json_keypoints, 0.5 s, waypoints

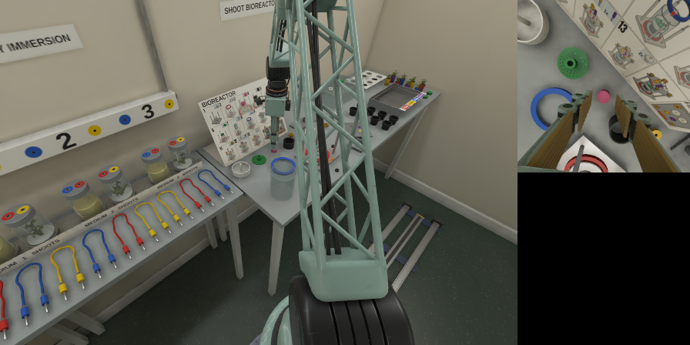R 674 -514 63, -1 0 -100, 64 -77 -1, 48. Base. Camera 41 155 738, 54 -48 -69, -67 -74 0
{"arm": {"points": [675.7, -514.6, 183.0, 652.6, -488.1, 63.3, 696.2, -540.4, 62.7]}, "base": [0.0, 0.0, 0.000]}

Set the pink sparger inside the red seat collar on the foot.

{"arm": {"points": [673.6, -514.4, 147.7, 651.5, -488.6, 27.7, 695.0, -541.0, 27.7]}, "base": [0.0, 0.1, 0.000]}
